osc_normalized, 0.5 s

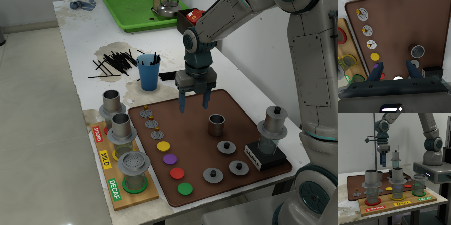R 496 123 141, 0 0 -100, 1 -100 0, 65. Camera -229 427 743, 74 -23 -63, -29 -96 2

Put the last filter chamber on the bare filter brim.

[0.048, -0.484, -0.261, 0.000, 0.000, 0.000, -0.18]
